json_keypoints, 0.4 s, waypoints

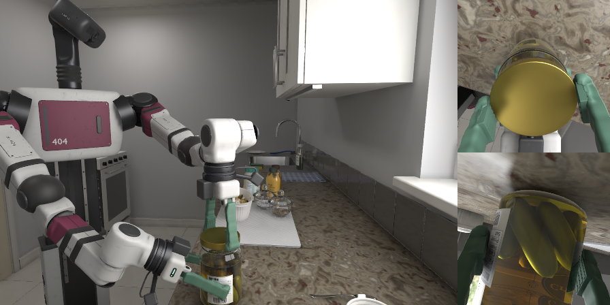R 566 153 54, 39 79 -47, -90 44 0, 90. L 570 160 150, 1 0 -100, 99 -15 1, 81. Camera 1009 -182 401, -76 64 -14, 64 77 0
{"right": {"points": [519.4, 57.8, 111.0, 615.0, 128.9, 54.3, 516.5, 176.9, 54.2]}, "left": {"points": [569.0, 160.6, 269.5, 620.1, 152.6, 150.0, 519.9, 168.3, 149.1]}}

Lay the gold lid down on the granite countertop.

{"right": {"points": [519.1, 58.4, 112.4, 606.0, 133.9, 56.0, 525.0, 173.1, 55.5]}, "left": {"points": [569.4, 159.2, 273.2, 611.8, 155.6, 153.0, 526.1, 162.2, 153.3]}}
